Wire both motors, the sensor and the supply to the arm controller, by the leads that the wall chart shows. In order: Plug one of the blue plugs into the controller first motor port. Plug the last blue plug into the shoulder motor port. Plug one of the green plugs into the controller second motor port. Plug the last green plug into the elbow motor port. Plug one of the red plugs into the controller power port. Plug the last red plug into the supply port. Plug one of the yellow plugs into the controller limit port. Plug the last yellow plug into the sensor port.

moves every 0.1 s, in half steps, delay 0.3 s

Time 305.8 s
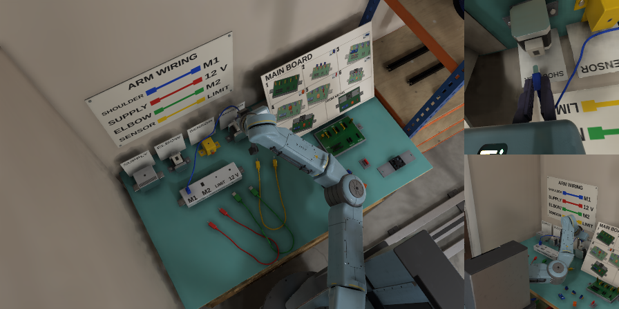C568 R503798400468577555413499450012e584794334

hold
hold
R497518499
R493532497
R496528498
R499514498
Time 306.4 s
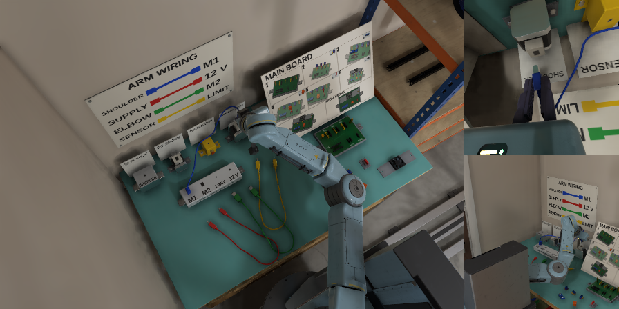C568 R503799400468577555413499450012e584794334

R500514500
R500518500
R500514500
Re497510499
hold
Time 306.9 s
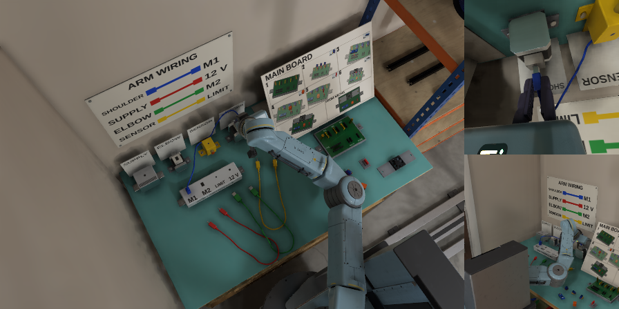C568 R502804399468577555413499450012e585798334

hold
R500508500
R500514500500502500500
R501520502
R501522502
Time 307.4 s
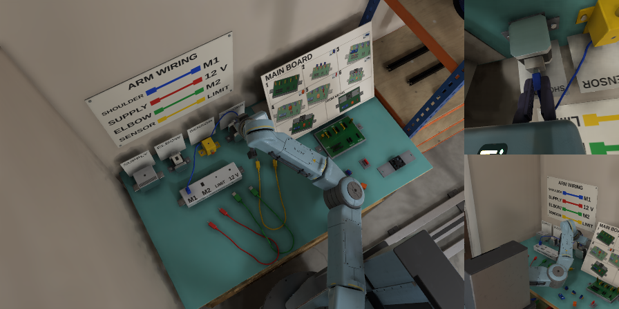C568 R502805399468577555413499450012e585799333

hold
R500514500
hold
hold
R501504502
R501498502
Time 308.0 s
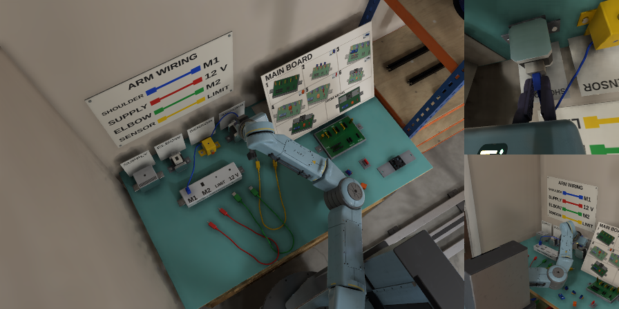C568 R502807399468576557413499451012e585800333

R500496500
hold
hold
R500496500500500500510
R499496498500500500511e497504499
hold
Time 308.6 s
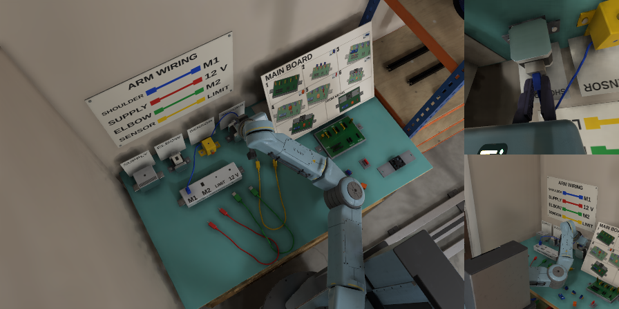C568 R502807399468577556413499451012e585799333

R499500498
R505488492e500502500
R510472482496500498500e504492500
R516450472486498492500e503448505
R518434468474498483500
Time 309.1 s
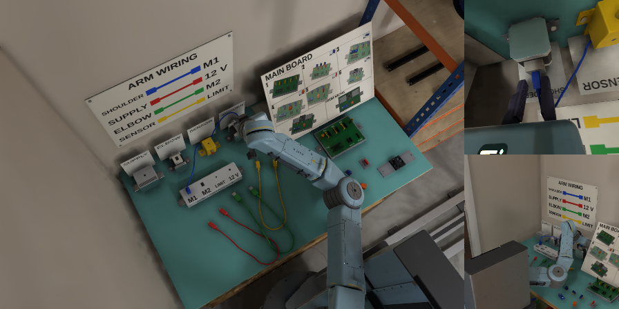C568 R502806399468577556413499451023e584799333

R517432466462498476500
R508438467459496471500e455384499
R492452460476484472500
R475476450504468476500
R462496444530456480500
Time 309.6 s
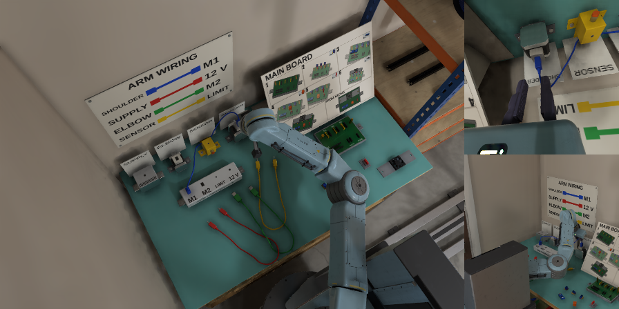C568 R507791391479591537413500450023e580776334

R451512441546450484500e503544505
R444522438554448481500e499562505
R443522436559448478500e484562505
R454516446549458480500e492532502
R478508476523482491500e506478499
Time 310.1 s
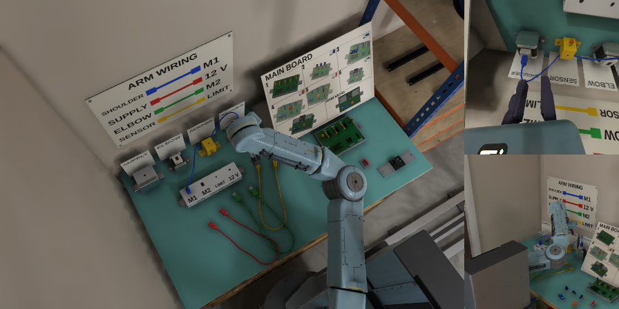C568 R497788377484586548438530427023e578779335

Re519450496
Re521434492
R500500500e517432490
R500500500499498498500e513432487
Re510430485
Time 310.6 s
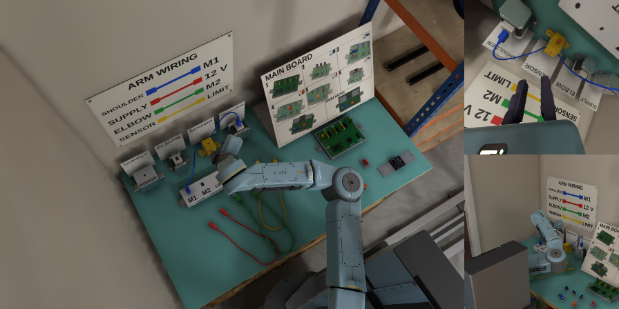C568 R490791368479572567461556427023e580774334

Re507434484
R499500498e503436482
Re499434479
Re497434476
Re494436475
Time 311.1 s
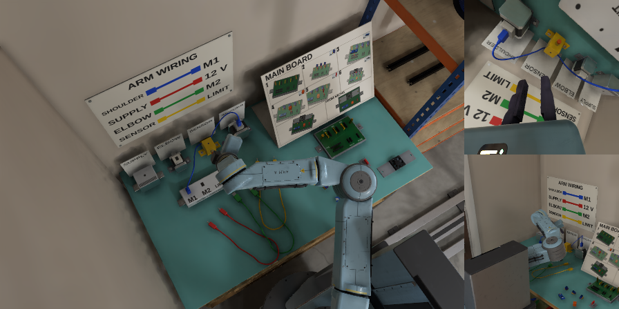C568 R490791368479572566462556427023e582759331

Re491438473
R499500498e487438471
Re484442470
Re481444469
Re479444468
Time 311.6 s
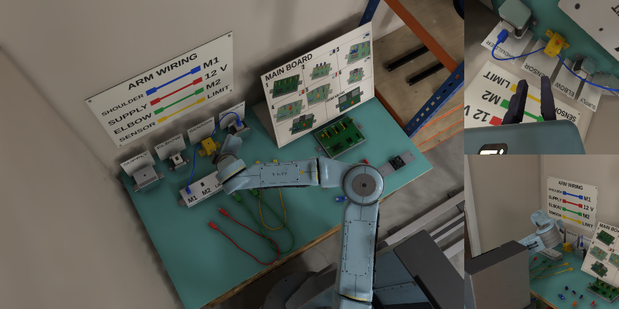C568 R490791368479572566461556427023e580738323

R500500500e476448468
R502502499e473452467
Re471454464
Re469458465
R500500500497500499500e468462466
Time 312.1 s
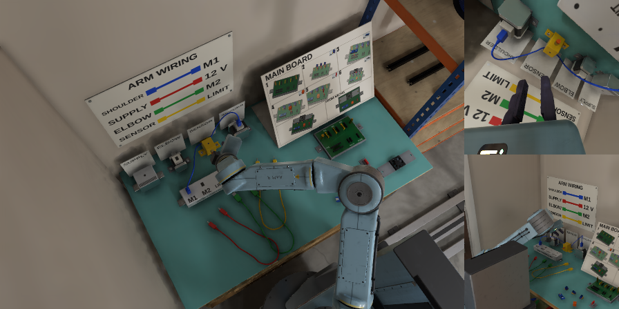C568 R490791368479572567461556427023e574724314

R500500500e466464467
Re466466467
Re464470468
R500502500e465474470
Re465476470
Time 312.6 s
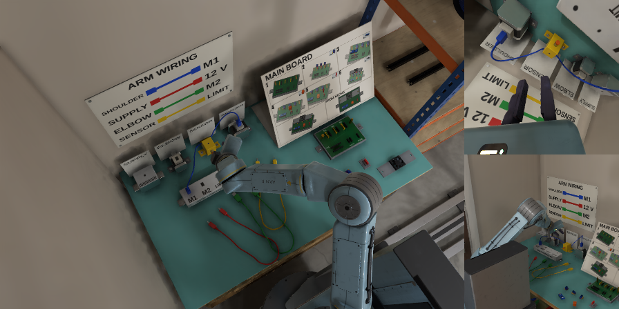C568 R490791368479572566461556426023e565714305

Re465478470
Re466482471
Re466484471
R502502499e466486471
Re466488474
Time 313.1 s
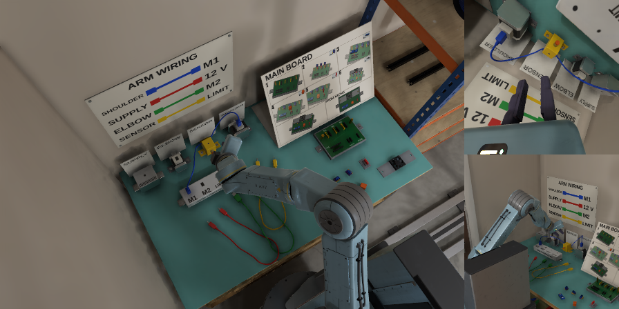C568 R490791368479572566461556427023e558708299

Re467490476
Re467492476
R500500500e467494476
Re468494477
Re469496479
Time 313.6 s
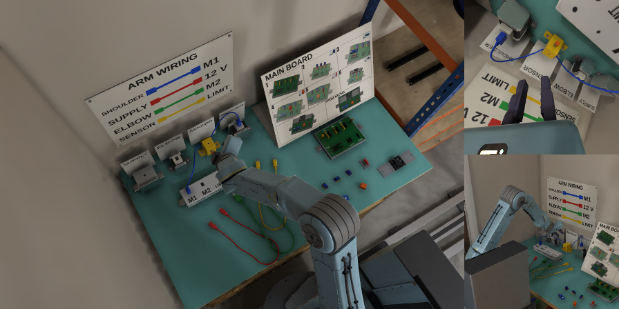C568 R490791368479572566461556427023e549705291

R499502494504496495507e472496477
R492502484512484488500
R488504477517476482500e480494479
R489506474518474480500
R486506473516472481500
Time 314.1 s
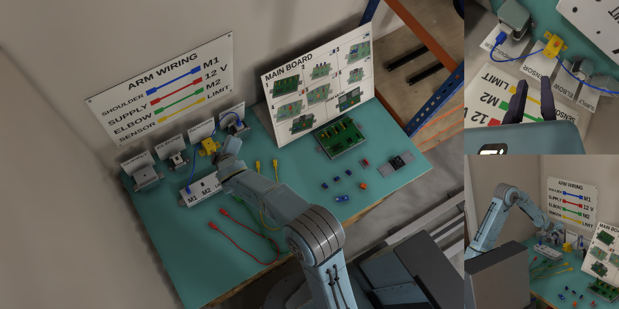C568 R490791368479572567463557427023e540703285

R491504466520458472500
R494504452523440456500
R494504443526430447500
R495504442529428447500e518486484
R499504444532428448500e522486487
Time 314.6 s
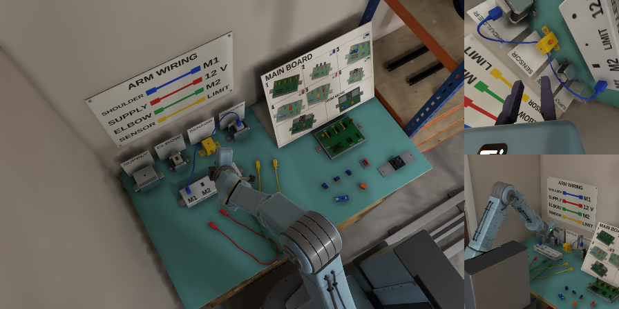C568 R487792360473565571497573432030e539701282

R502504450532430448500e517488485
R514512457534432447500e516492492
R533522466536430448500
R554532481535432449500
R569542491536434448500
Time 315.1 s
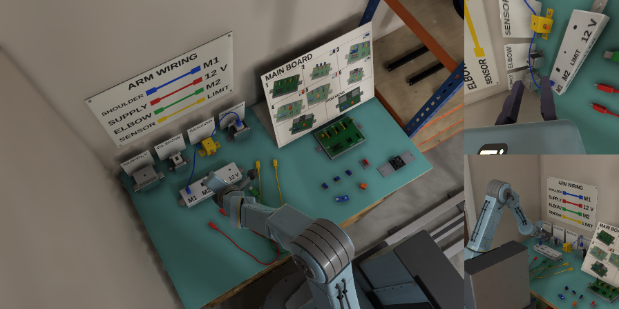C568 R486793345459563567568569477030e543698277

R573546498535438453500
R569548498533442457500e499514526
R553550499526456466500e470520523
R531554498515472479500e456530529
R517548501508486490500e458530528
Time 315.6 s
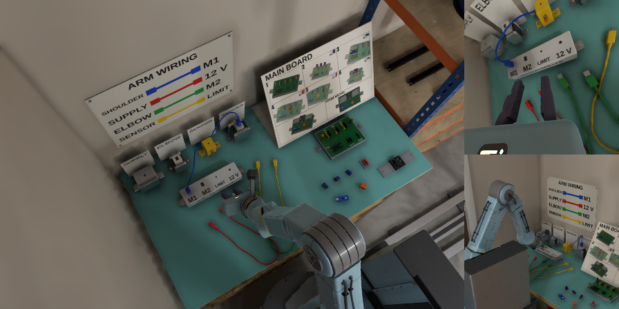C568 R503804340450563559584518552030e548699282

R507534500e467524520
R502518499
hold
hold
hold
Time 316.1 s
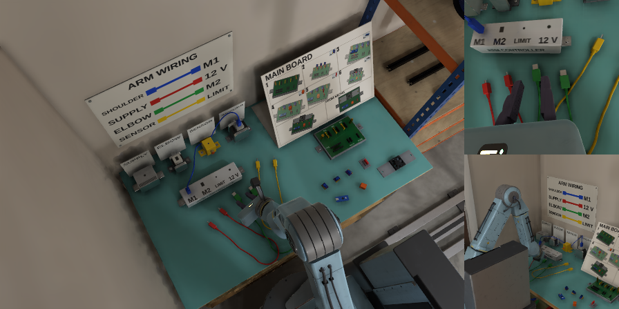C568 R509816339448564556573500568030e539705288

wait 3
R490516506
R482530513
R479538515e463534524
R482536513e456534517
R487530510e466528513
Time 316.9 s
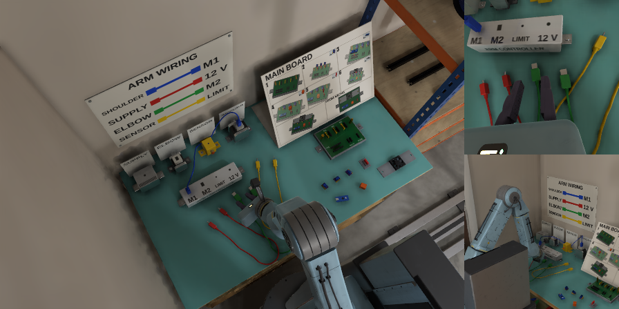C568 R509817340448564557574500567030e538707289

R494520506e484518512
hold
hold
R500500500
R500500500500500500470
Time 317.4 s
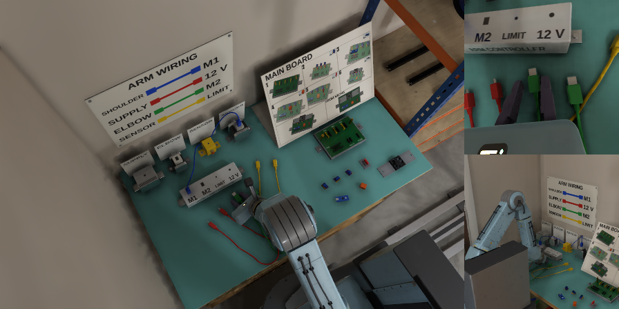C568 R505826343448564557574500568030e530715294

hold
R500500500
hold
hold
hold
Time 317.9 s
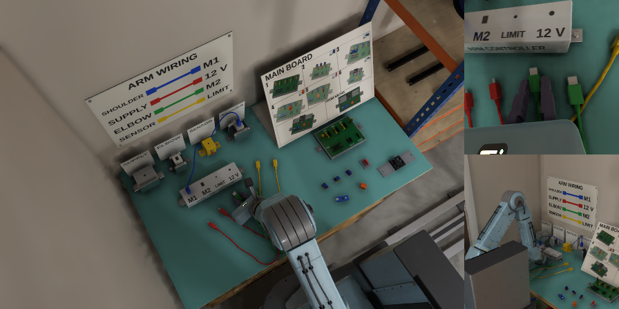C568 R505826343448564557574500568017e530715294

hold
hold
Re488502496
Re470504485
R500502500e457508479
Re451512476
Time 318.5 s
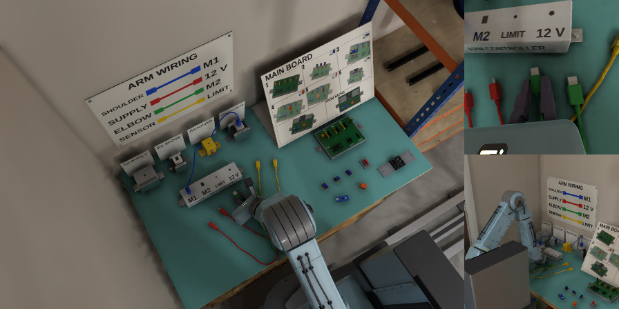C568 R505826343448564557574500568016e529715294

Re452512475
Re452516475
Re450518474
Re450520474
Re450524474
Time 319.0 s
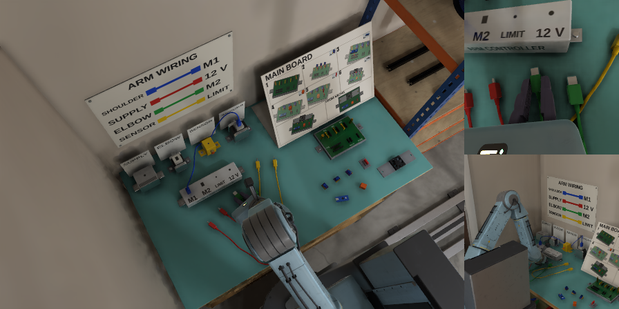C568 R505826343448564556574500568016e517718288

R501502502499500498500e449526473
Re450530472
Re451534473
Re451536473
Re451540473
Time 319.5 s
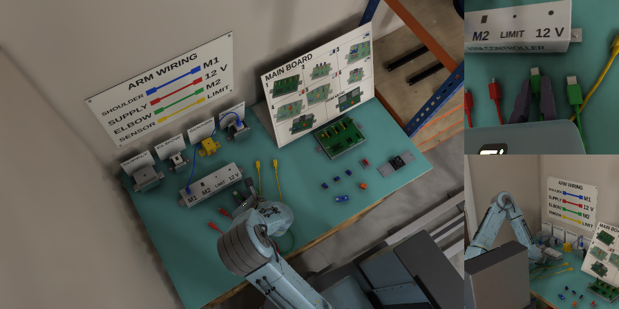C568 R505826343448564556573500568016e506723282

R500502500502502499500e451544473
Re453548472
R501496502e467534476
R501480502498500501500e489502481
R498458501491504505500
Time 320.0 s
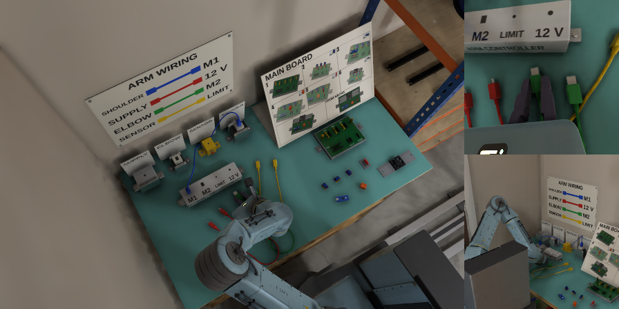C568 R505826343448564557574500567016e493733275

R494440501481508511500
R485432502468514517500e541428475
R475438506455522522500e551430483
R468448505444528524500e562432498
R471456506442530523500e561442508
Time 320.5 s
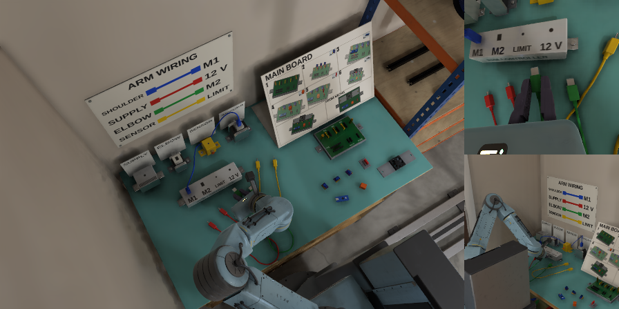C568 R504816343447566552576511564016e493729270

R471462506442530521500e552458513
R471472506445530517500e547470521
R471480506444530515500e556472531
R472486503444530512500e561474540
R473488505444532508500e555484541
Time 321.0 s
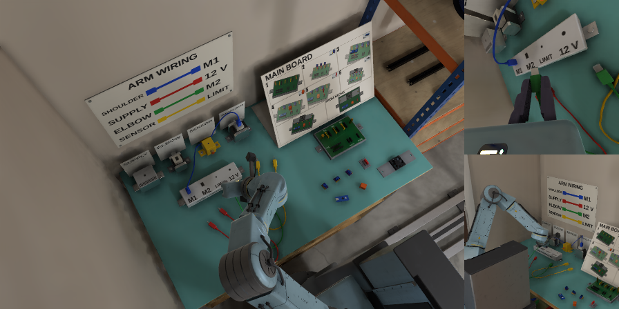C568 R495802345442577528582554520016e510712270

R473490505445532505500e536498537
R473492505445532502500
R473492505444532501500
R473494505445532498500
R471494506446532495500
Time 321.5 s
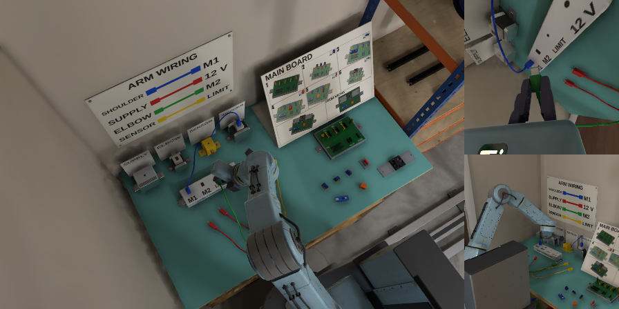C568 R487799347441580504575557466016e522709280

R468494505444532492500
R469494507444532489500
R471502506448532487500
R475514506455526487500
R481530504469518491500
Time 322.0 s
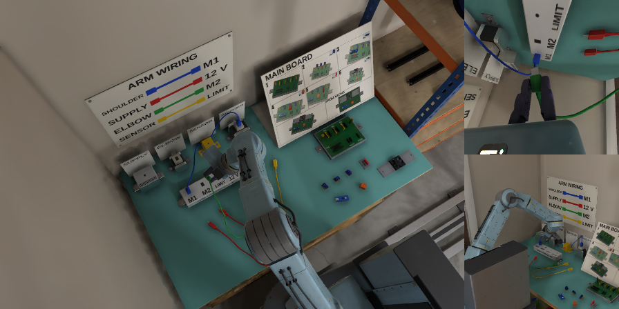C568 R479797348442579479560524424016e521717290

R492546502485510495500
R497546499495504499500
R500534500
R500520500
hold
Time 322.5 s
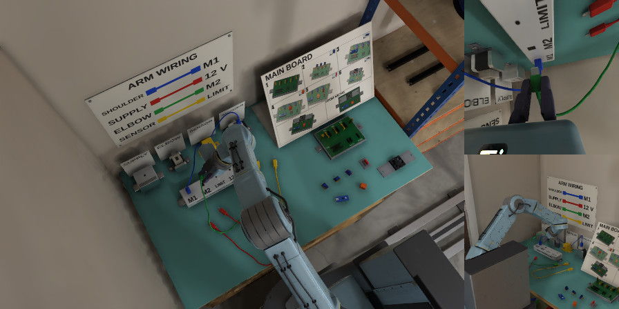C568 R475806349444577468549499413016e518726297

hold
hold
hold
hold
hold
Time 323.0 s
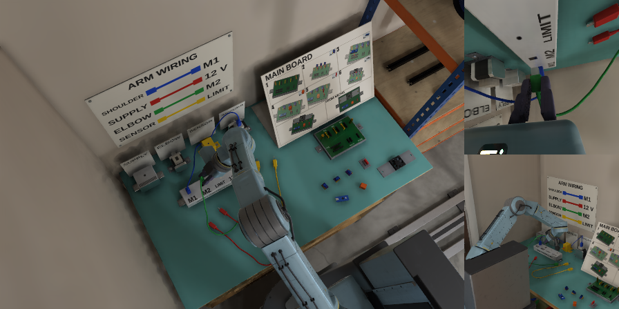C568 R475809349444577468549500413016e518727298

R497512499
R496524500
R496522500
R498512501
R500514500
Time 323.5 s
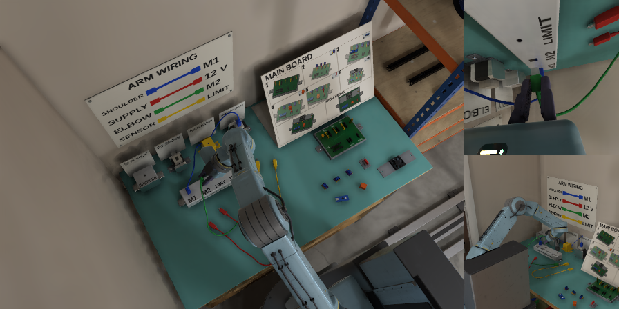C568 R474811349444577468549499413016e517728299

R500518500
R502514499
R500508500499502498500
hold
hold
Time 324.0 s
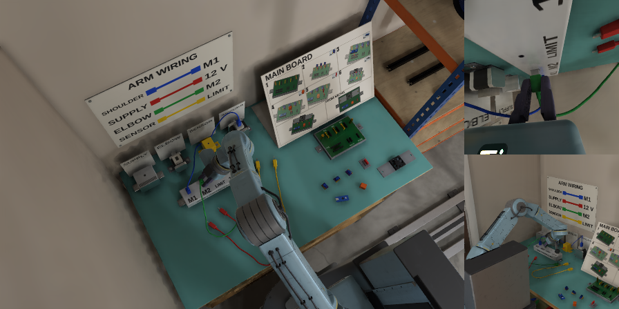C568 R474815349444576468549500413016e516730299

hold
R501508502
R501514502
R502518499
R500522500
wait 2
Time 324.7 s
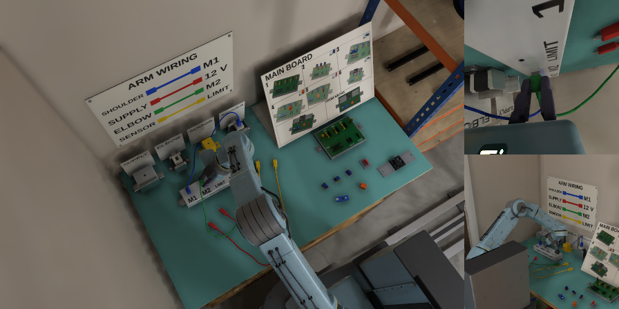C568 R474816349443576468549500413016e516731300

R500504500
R500498500
R500496500
hold
hold
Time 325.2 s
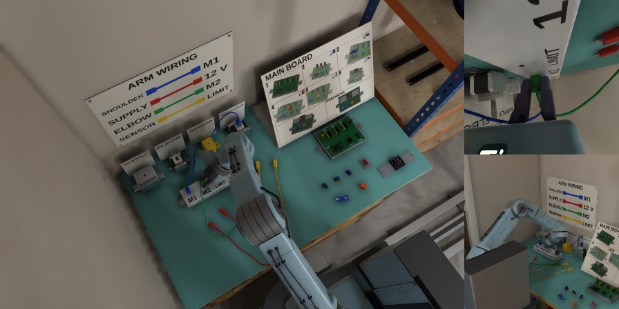C568 R474817349444576468548499413016e516731300

R502496499500498500510
R503496498500498500511
hold
hold
hold
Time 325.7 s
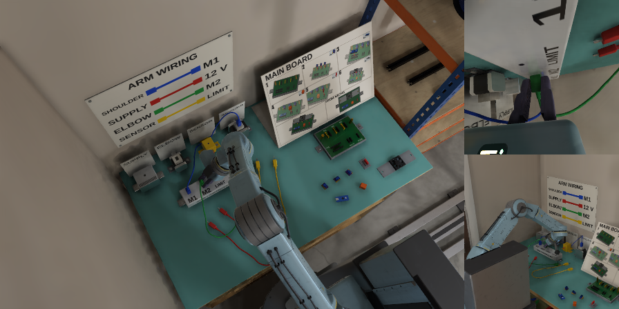C568 R474816349445577468549499413025e516731300

R500498500
R508488505
R515474510502500499500
R524450513505500490500
R528432516511500479500
R528416516518500468500
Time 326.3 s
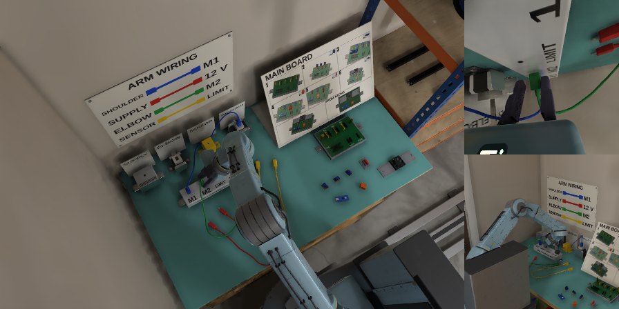C568 R476814349445577468549499413027e517729299

R528414516523498461500
R528420511531494458500
R533432508539488460500
R544460499547476469500
R555486495554464477509
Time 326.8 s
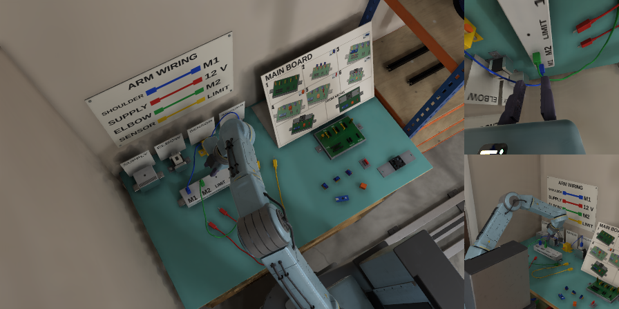C568 R482796353463590479549499413027e516720290

R559502490555460479500
R558512488554458477500
R558518488550458475500
R557522489545460473500
R552526490542464473500
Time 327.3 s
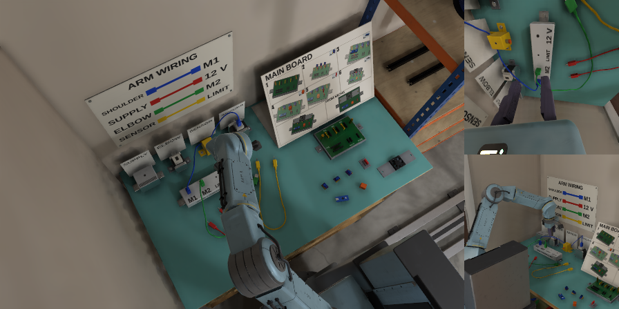C568 R497787352490597522572522434036e512708264

R547534493537470473500
R541538491531476474500
R541540494529480475500
R541546491527480475500e522494533
R540552492525482476500
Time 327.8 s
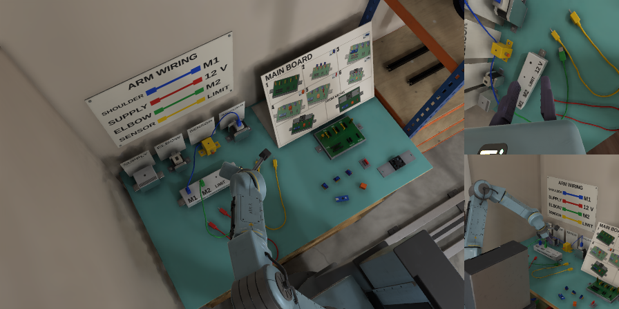C568 R509793350499584554592521468036e514704256

R535558493523486477500
R523556496516490484500
R514554496510492489500e490530550
R509540499e496522540
R503526498e495516522
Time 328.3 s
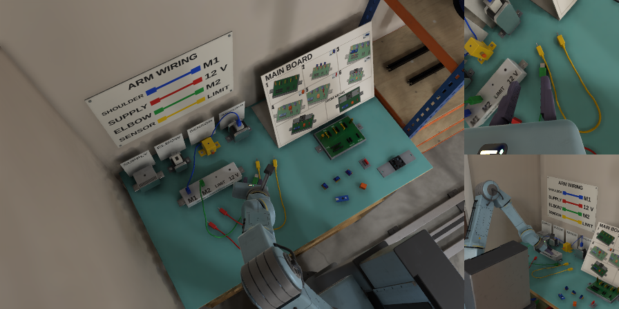C568 R520806348506568573599504487036e518704265

R497512499e496508509
hold
hold
hold
hold
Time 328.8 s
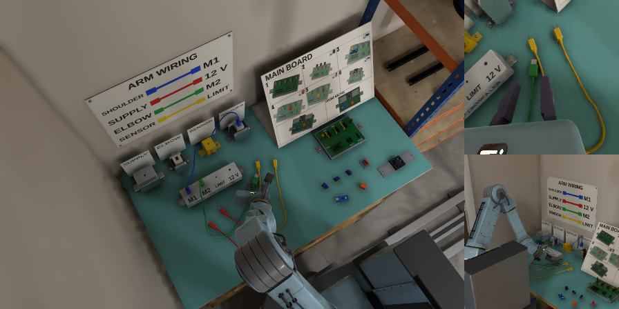C568 R522815348507564576600500491036e516709274

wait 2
R498516513
R497530525
R494536529e493530542
R496532524e501526541
R499528517e501522532
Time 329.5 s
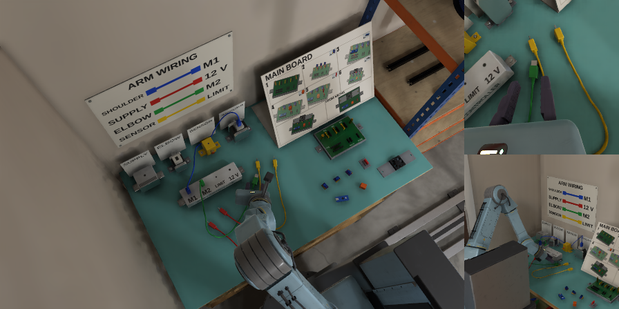C568 R521819351507565576600500491036e514712277

R501520509e498516520
R499510503e499508510
hold
hold
R500502500500500500464
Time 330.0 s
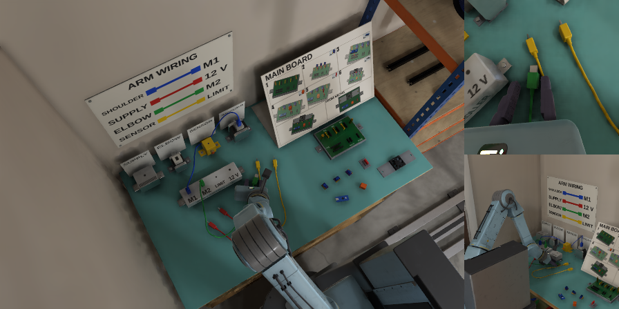C568 R521825355507564576600500491036e514717284

hold
hold
hold
hold
hold
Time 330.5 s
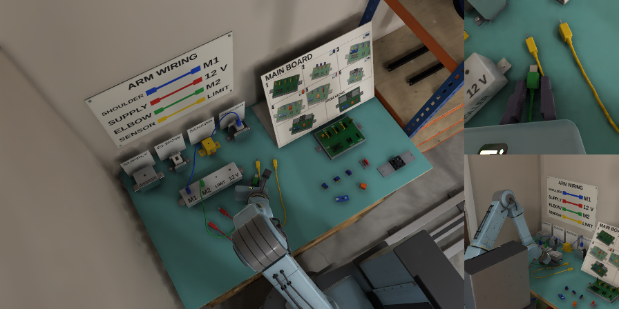C568 R521825355507564576600500491017e514717284

hold
hold
R498482501
R498460501499500503500
R494432501495502508500
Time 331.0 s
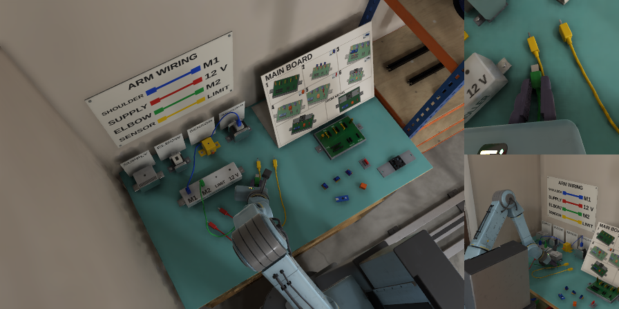C568 R521825355507564576600500491016e514717284

R486412504491504512500
R467412508483506522500
R451426511475508532500
R441444514471510536500
R437456515469512537500e482502478
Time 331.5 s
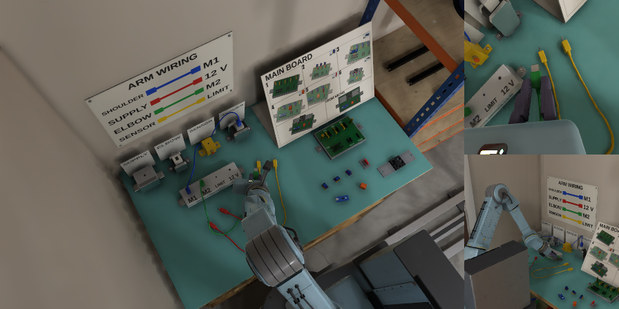C568 R519809355504568573599507488016e521707276

R435464516465512535500e487508498
R429468515459516536500e503508524
R424474518453520538500e505516544
R418482519448522538500
R413486522443522537500
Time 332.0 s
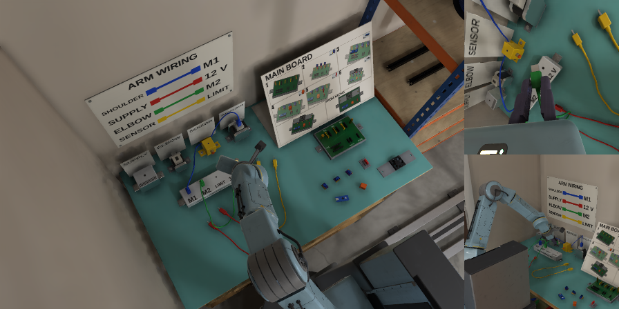C568 R500794360481586547588536469016e522704270

R410490521441522533500
R408492522439524530500
R415494521442522523500
R424496520446518519500
R430498519450516514500
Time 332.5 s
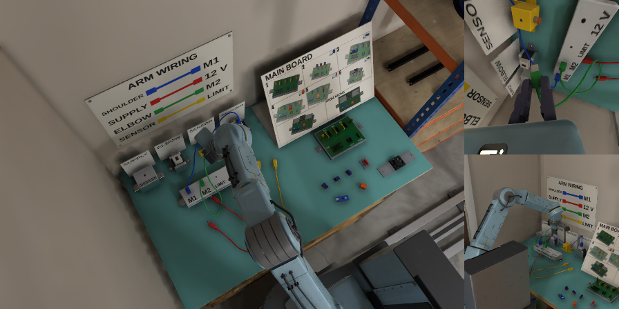C568 R478790365460591510568537436016e521713285

R438506517455514511500
R445516514461512509500
R460526510469510507500
R478542506481506504500
R490548503492502502500
